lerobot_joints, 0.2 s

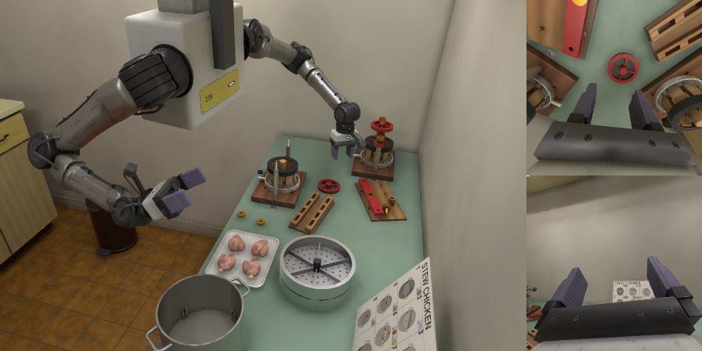R joints -59 10 25 139 -8 44 35, 199 -323 1256, 82 28 49, 28 -96 9, 94. L joints 8 69 -40 107 59 -69 -16, 350 440 986, 0 0 -100, -74 -67 1, 52. Torso joints 667. Base. Camera 663 -909 1757, -37 76 -54, 90 44 0
{"right_j1.pos": -58.9, "right_j2.pos": 10.0, "right_j3.pos": 25.1, "right_j4.pos": 139.1, "right_j5.pos": -8.4, "right_j6.pos": 43.8, "right_j7.pos": 35.2, "right_grip.pos": 100, "left_j1.pos": 8.0, "left_j2.pos": 68.5, "left_j3.pos": -40.4, "left_j4.pos": 106.6, "left_j5.pos": 58.8, "left_j6.pos": -68.6, "left_j7.pos": -15.9, "left_grip.pos": 56, "t1.pos": 666.7, "forward.pos": 0.0, "left.pos": 0.0, "turn_left.pos": 0.0}

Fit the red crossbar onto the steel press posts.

{"right_j1.pos": -58.9, "right_j2.pos": 10.0, "right_j3.pos": 25.1, "right_j4.pos": 139.0, "right_j5.pos": -8.4, "right_j6.pos": 43.8, "right_j7.pos": 35.2, "right_grip.pos": 100, "left_j1.pos": 15.0, "left_j2.pos": 60.9, "left_j3.pos": -42.3, "left_j4.pos": 96.2, "left_j5.pos": 57.5, "left_j6.pos": -71.4, "left_j7.pos": -26.5, "left_grip.pos": 56, "t1.pos": 666.7, "forward.pos": 0.0, "left.pos": 0.0, "turn_left.pos": 0.0}
